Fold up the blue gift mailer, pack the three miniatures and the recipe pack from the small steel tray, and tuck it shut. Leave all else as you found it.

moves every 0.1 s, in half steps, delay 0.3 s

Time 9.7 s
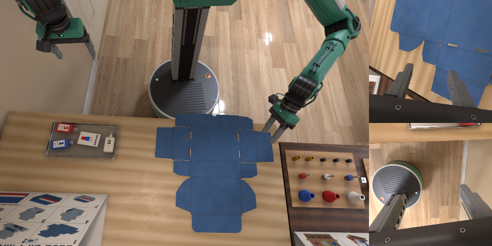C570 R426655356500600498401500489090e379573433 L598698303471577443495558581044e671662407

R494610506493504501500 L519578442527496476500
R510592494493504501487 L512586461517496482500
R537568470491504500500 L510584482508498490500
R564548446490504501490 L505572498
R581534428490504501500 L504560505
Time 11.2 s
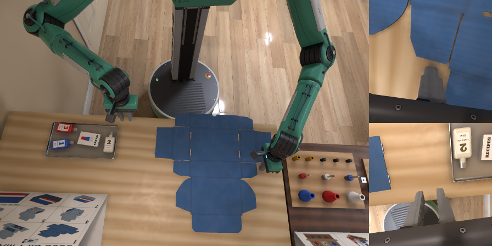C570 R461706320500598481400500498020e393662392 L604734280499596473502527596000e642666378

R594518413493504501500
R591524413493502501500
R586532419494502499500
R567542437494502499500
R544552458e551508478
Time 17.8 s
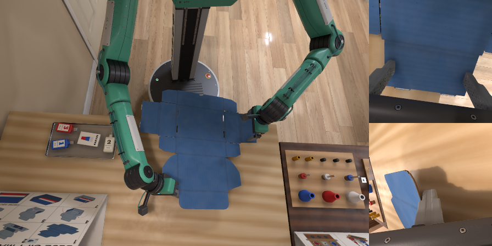C570 R513717252564572474425567502000e451673355 L593733327490599500503500600109e659670397

R506412576
R507416591501498503500
R508424598501498503500
R508440605
R509452612501498503500e450504532
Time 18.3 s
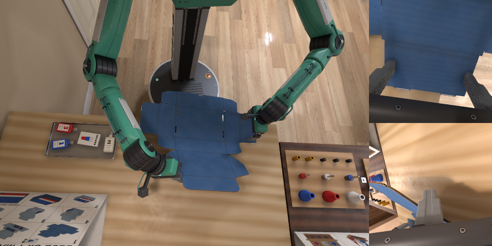C570 R514697266562573473424565503000e438675361 L593733327490599500504500600109e659670397

R508464618503498504500
R507472620504498505500
R507486623504496505500
R507500623506496506500
R508518621507494508500
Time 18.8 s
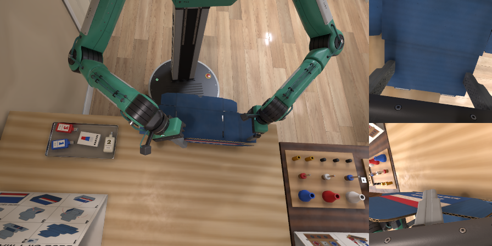C570 R515682295560575473422563502000e424676370 L593733327490600500504500600109e659670397

R508536614508494511500
R506558604509494512500
R507576591508494514500
R507590566508496514500
R506596540505498512500
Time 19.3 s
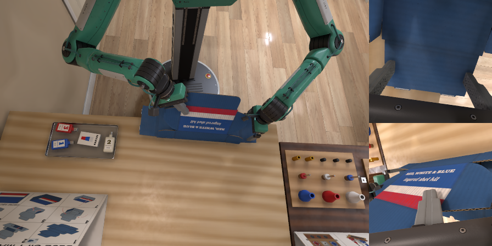C570 R517686326555581479418557502000e415679380 L593733327490599500504500600109e659670397

R504592518503498511500
R502582508501500507500
R502562501500500504500
R500546496500500504500
R499528493
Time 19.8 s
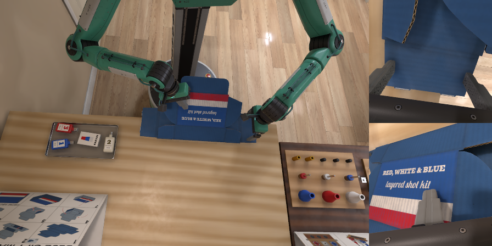C570 R518710338547587485412548502000e415685390 L593733327490599500504500600109e659670397

hold
hold
hold
R499484502
R498466504
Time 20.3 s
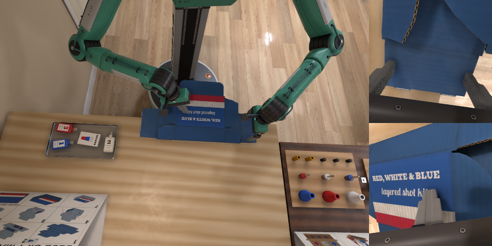C570 R519718338545588485411546503000e416688392 L593733327490599500503500600109e658670397

R496440507500500496500
R496418503499500493500
R494402485499502490500
R496398466498502487500
R495406443498502487500
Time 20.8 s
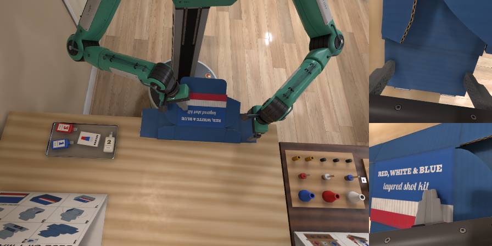C570 R518709339547587485412547503000e415686391 L593733327490599500503500600109e659670397

R495418422499500486500
R497436407499500486500
R496452400500500488500
R491470404500500491500
R488482411501498494500
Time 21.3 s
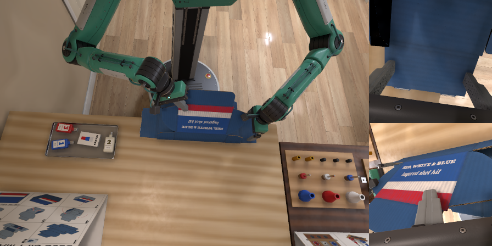C570 R516685325556581483418557503000e415680382 L593733327490599500503500600109e659670397

R478486424501498494500
R468482439500500496500
R453478465499500497500
R444478490498502499500 L501508503
R444480524496504503500 L502492505
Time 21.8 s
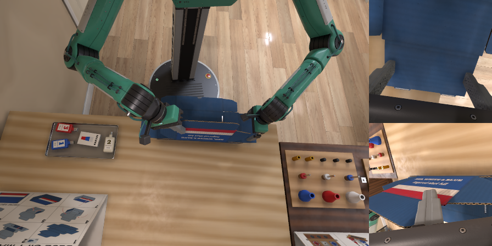C570 R512679302562577485422563503000e420675372 L593733327490599500503500600109e659670397

R454488554494504506500 L500472512500498500487
R475500582491506513500 L493454528495488502500e521484512
R497514597488508518500 L488452546488476500476
R515534593485510526500 L481464558483462502500
R524554577486510533530 L473476561479452505475
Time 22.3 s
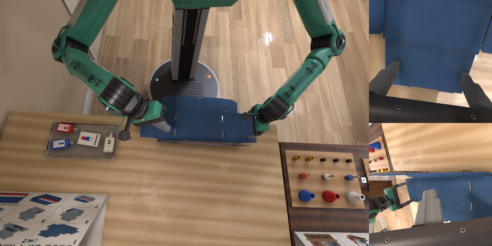C570 R499675305560578480421561503000e411671376 L593730328490599500502501600096e660670398

R531566556491506536500 L468484558477446505500
R534570537495504534540 L467490555476446507479
R534570526494502531531 L465494556476446510500
R532566520496500528538 L463494559477448512488
R530568516497500526500 L459496562477450517500
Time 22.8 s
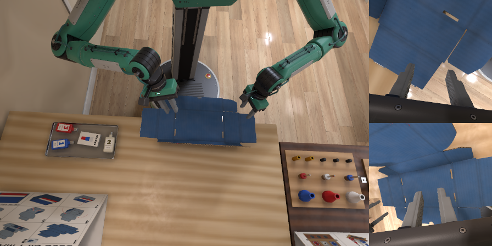C570 R505687325535588468408538503034e408674382 L587722343491597478463518591040e666671409

R531574510497500526525 L457502561477450521481
R531588501500500525500 L455506557479452525500
R530598491500500525510 L453510556478452527500
R525600480500500521500e550520489 L453514552477454529500
R519590474500500516500e540514490 L452516546478454531500
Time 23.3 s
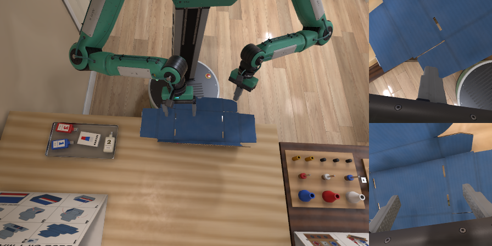C570 R513706329512593465401514503100e421682378 L576722358493589454424525560000e662683424

R510570478 L451522535480456532500
R502552488 L451532523481456531500
R498538495 L457550508485464528500
R498530499 L465564492488474525500e460522540
R500518500 L481562476493486517500e479512509
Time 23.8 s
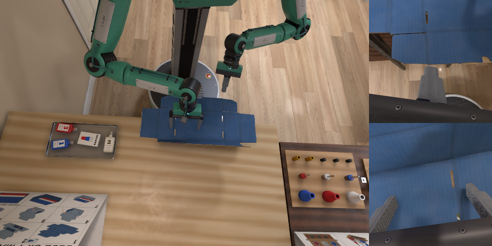C570 R518730323499594466400500504110e433687376 L564727369493576436402507519000e651697445

L493550464498496508500
R498516499502500501500 L497532460
L501518466501502503500
L501508482
hold
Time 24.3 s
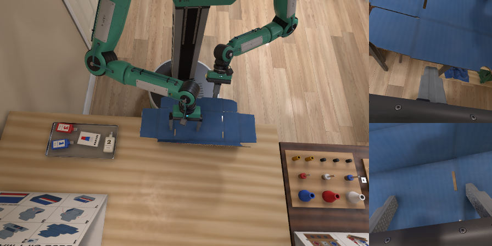C570 R518733323499594465400500504109e434688377 L557741364492570429400492503000e640703453

hold
hold
R498518499 L501482498
R498520499 L502462496501500503500
L501444494500500509500
L501432489500500512500e516492484
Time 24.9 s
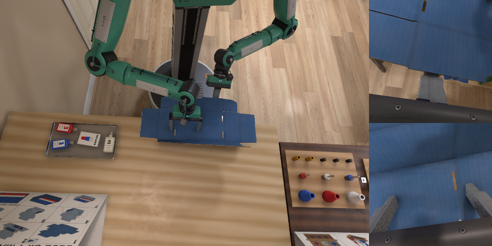C570 R518733323499594466400500504109e434688377 L557743361491571430400491504000e640703450

L500428479499500511500e514494471
L500430468501500507500e503496461
L498442453e493500450
L496454441502500501500e487500440
L497476432504500500500
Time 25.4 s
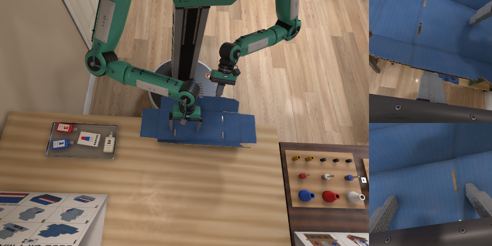C570 R518733323499594466400500504109e434688377 L558727358486570430401484504000e643702446

L497498427506502501500
L497514435507502499500
L500522447509502500500
L498526462507502499500
L498526474507500499500
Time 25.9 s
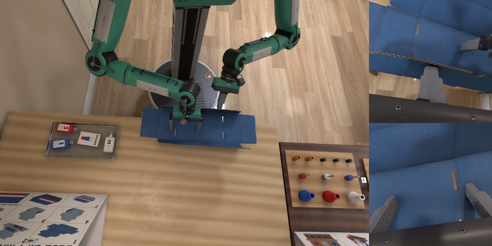C570 R518733322499594465400500505109e434688377 L557721342485573433402482504000e639702432

L501518487
L500510496
L501496507
L502484522498500499500
L504480543496500500500e519498524
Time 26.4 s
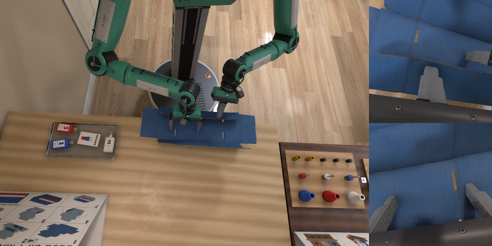C570 R518733322499594465400500505109e434688377 L557725336484576437402482503000e637701425

L506482560495500502500
L514492565493500501500
L527500558494498499500
L544512545
L558522532
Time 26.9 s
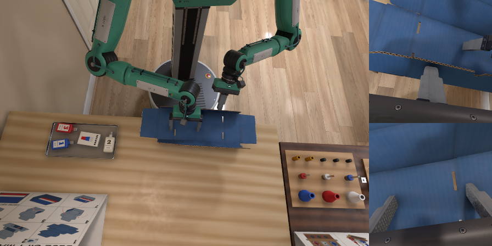C570 R518733322499594465400500505109e434688377 L558721345484574435402482504000e640701430

L566530521504502497500e566458534
L567534512505504496500e563454523
L560528494496506495500e553460520
L547520480488506498500e538470519
L527512460489506503500e522482494
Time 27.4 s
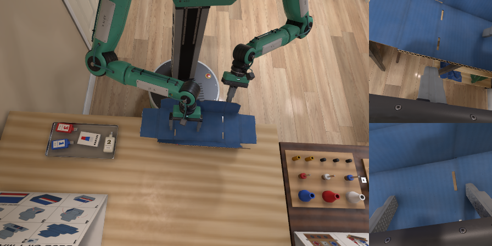C570 R518733322499594465400500505109e434688377 L571726355485574434401484504000e653695444

L506504444497506510500e510488469
L486490439501510514500
L473478446506514515500
L461476455519514511500
L452480462531514506500
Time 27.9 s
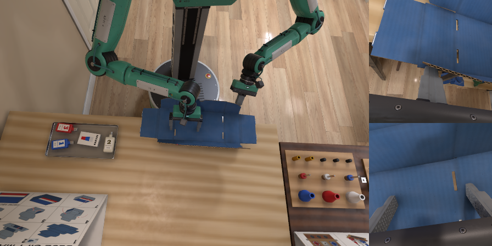C570 R518733322499594465400500505109e434688377 L579729345479570431402481510000e661688444

L443488475537514500500
L440494489536510493500
L438502505529506489500
L443510516521502487500
L455516528513500489500
